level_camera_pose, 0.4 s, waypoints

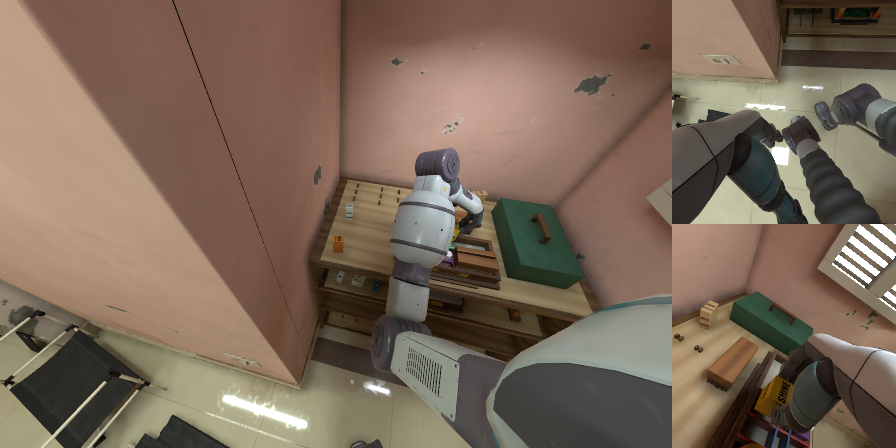R 376 580 512, 0 100 2, 97 0 -24, 36, tips 21 28 153, 33 84 155, 9 84 154. L -126 803 -151, 32 63 -71, 25 -78 -58, 119, tips 21 14 152, 30 -130 154, 6 -130 154. Base. Camera 1476, 0 75 66, 100 0 0
R594645378500600502597500476036t500500500i500500500m500500500 L468701212532563429525422442119t500500500i500500500m500500500 B500500500

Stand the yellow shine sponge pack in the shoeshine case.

R594651378500600502597500476021t502517496i499491498m500492497
